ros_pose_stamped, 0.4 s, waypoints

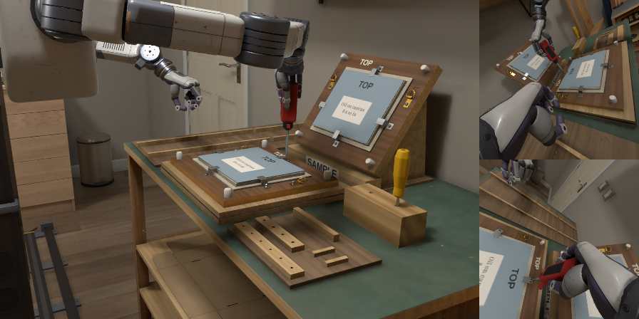R 651 -3 221, 9 -4 -99, 36 93 0, 35, tips 18 22 125, 19 73 125, 3 72 125, -13 70 121, -27 68 110. L 470 270 161, 9 -24 -97, -63 74 -24, 5, tips 17 -33 106, 18 -61 108, 6 -43 74, -9 -40 65, -22 -39 59. Base. Camera -81 -1177 493, 43 85 -30, 89 -45 0
right_pose: {position: {x: 0.6513, y: -0.0027, z: 0.2206}, orientation: {x: 0.184, y: 0.982, z: -0.011, w: 0.050}}
right_gripper: {position: 0.0349}
right_thumb: {thumb_x: 0.0179, thumb_y: 0.0224, thumb_z: 0.1245}
right_index: {index_x: 0.0189, index_y: 0.0729, index_z: 0.1251}
right_middle: {middle_x: 0.0030, middle_y: 0.0718, middle_z: 0.1253}
right_ring: {ring_x: -0.0132, ring_y: 0.0700, ring_z: 0.1209}
right_little: {little_x: -0.0274, little_y: 0.0683, little_z: 0.1096}
left_pose: {position: {x: 0.4697, y: 0.2698, z: 0.1610}, orientation: {x: -0.339, y: 0.932, z: -0.127, w: 0.004}}
left_gripper: {position: 0.0046}
left_thumb: {thumb_x: 0.0171, thumb_y: -0.0326, thumb_z: 0.1063}
left_index: {index_x: 0.0179, index_y: -0.0613, index_z: 0.1081}
left_middle: {middle_x: 0.0061, middle_y: -0.0432, middle_z: 0.0737}
left_ring: {ring_x: -0.0095, ring_y: -0.0402, ring_z: 0.0654}
left_little: {little_x: -0.0217, little_y: -0.0393, little_z: 0.0592}
base: {forward: 0.0000, left: 0.0000, turn_left: 0.000}

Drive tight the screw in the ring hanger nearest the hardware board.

right_pose: {position: {x: 0.6214, y: -0.0612, z: 0.2427}, orientation: {x: 0.303, y: 0.951, z: -0.019, w: 0.054}}
right_gripper: {position: 0.0204}
right_thumb: {thumb_x: 0.0137, thumb_y: 0.0675, thumb_z: 0.1036}
right_index: {index_x: 0.0202, index_y: 0.0437, index_z: 0.1150}
right_middle: {middle_x: 0.0039, middle_y: 0.0582, middle_z: 0.1200}
right_ring: {ring_x: -0.0116, ring_y: 0.0618, ring_z: 0.1184}
right_little: {little_x: -0.0273, little_y: 0.0682, little_z: 0.1096}
left_pose: {position: {x: 0.4693, y: 0.2698, z: 0.1612}, orientation: {x: -0.339, y: 0.932, z: -0.128, w: 0.004}}
left_gripper: {position: 0.0047}
left_thumb: {thumb_x: 0.0171, thumb_y: -0.0326, thumb_z: 0.1055}
left_index: {index_x: 0.0179, index_y: -0.0606, index_z: 0.1081}
left_middle: {middle_x: 0.0061, middle_y: -0.0433, middle_z: 0.0734}
left_ring: {ring_x: -0.0095, ring_y: -0.0402, ring_z: 0.0655}
left_little: {little_x: -0.0216, little_y: -0.0393, little_z: 0.0593}
base: {forward: 0.0000, left: -0.0002, turn_left: 0.000}
